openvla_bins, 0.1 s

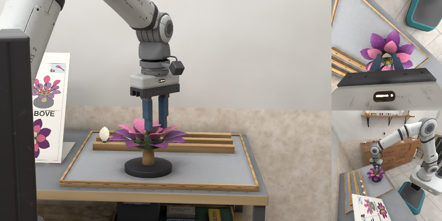R -23 32 1295, 1 97 23, -77 16 -62, 32. Camera 464, 1 -97 -23

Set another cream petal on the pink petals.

128 127 128 128 128 128 94
